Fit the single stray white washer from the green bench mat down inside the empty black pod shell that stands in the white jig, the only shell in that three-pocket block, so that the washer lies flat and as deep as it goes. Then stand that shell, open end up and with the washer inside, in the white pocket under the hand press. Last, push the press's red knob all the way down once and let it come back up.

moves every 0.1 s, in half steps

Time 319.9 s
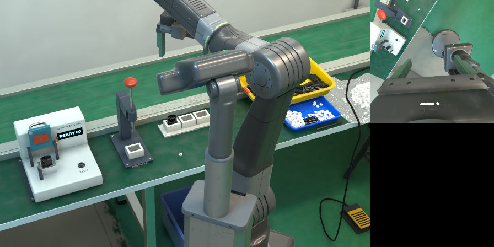C540 R501726581500600500593500463110e547677502

R502500500500500500489
R502506504500496500500
R501516508500490500477
R501530516500482500500
R500546524502474500467
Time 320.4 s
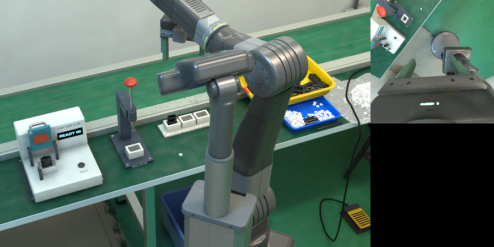C540 R501731583500600500596500473078e546677502

R500556528502468500500
R502560530500464500489
R501562532502462500500
R501562534502462500489
R499560532502462500500
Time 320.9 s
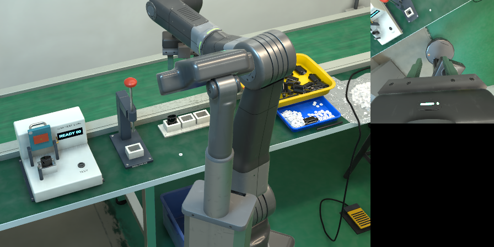C540 R501748592500600501600500508054e541677508

R499562534502464500488
R501562532502464500500
R501562532502462500489
R501562532502462500500
R499560532502464500489
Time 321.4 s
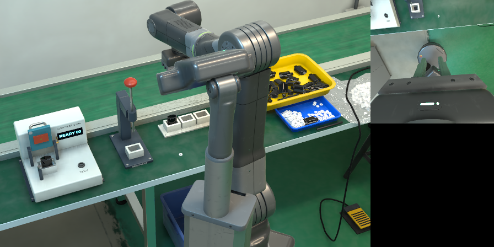C540 R500766601499600502591500542021e535677518

R499560532502464500500
R501562532502462500500
R502562530502462500500
R500562530502464502500
R499560532502464502500
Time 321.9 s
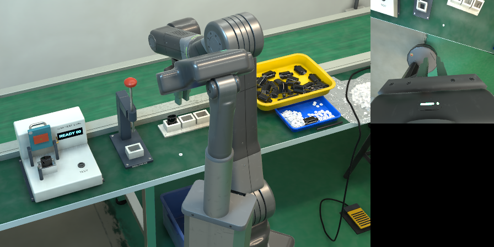C540 R500783610498600502570500571020e528679531

R501560532502464500500
R502562530502462500500
R502562530502462502500
R500560530502464502500
R499560532502464500500
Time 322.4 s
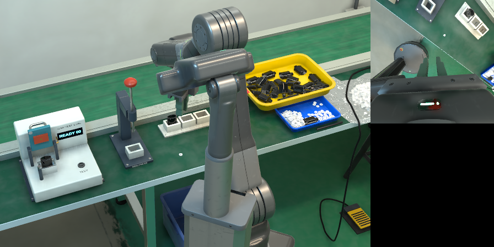C540 R500800619496600502540500591020e521684546

R501562532502462500500
R502562530500462502500
R500560530500464502500
R500560530502464500500
R502560530502464500500
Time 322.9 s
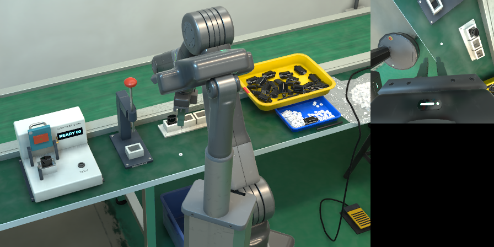C540 R499818628495600500506500600020e515693562

R502560528500462502500
R502560530500462502500
R500562530502464502500
R500570528502466502500
R502584526500466500500
